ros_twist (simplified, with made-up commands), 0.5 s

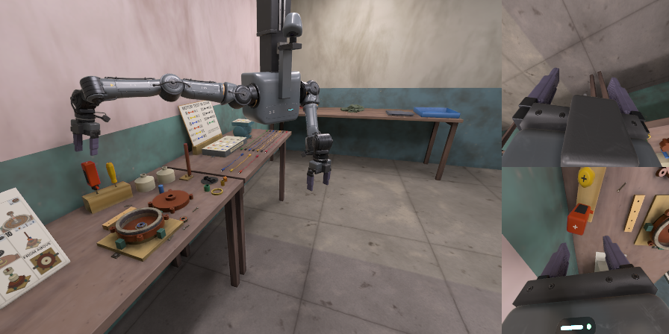R -27 -951 1089, -4 -22 -97, 70 69 -19, 64. L 459 -75 875, 0 0 -100, 0 -100 0, 94. Base. Camera 1129 -847 1374, -79 48 -38, 53 85 -3

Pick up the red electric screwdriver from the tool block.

right_twist: {linear: {x: -0.058, y: -0.015, z: -0.032}, angular: {x: 0.15, y: -0.27, z: -0.62}}
right_gripper: {position: 0.064}
left_twist: {linear: {x: 0.000, y: 0.000, z: 0.000}, angular: {x: 0.00, y: 0.00, z: 0.00}}
left_gripper: {position: 0.094}
cmd_vel: {linear: {x: 0.000, y: 0.000}, angular: {z: 0.000}}
